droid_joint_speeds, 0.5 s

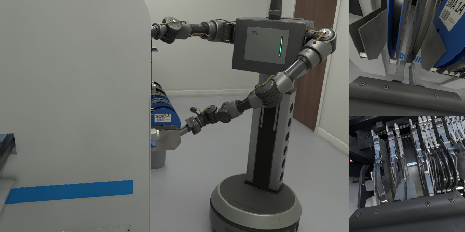R joints 98 23 -131 23 -61 16 -36, 752 -545 988, 33 -33 -88, -70 -71 0, 4. L joints 53 -18 -120 59 12 -40 -94, 492 -281 734, 62 -62 -48, -71 -71 0, 14. Torso joints 723. Camera 1847 615 1416, -78 -53 -34, -57 82 3

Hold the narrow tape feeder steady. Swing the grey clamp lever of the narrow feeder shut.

[-0.11, -0.06, -0.22, -0.09, 0.08, 0.31, 0.13, 1.00, -0.01, 0.00, 0.00, -0.01, 0.00, 0.01, 0.00, 1.00, 0.003]
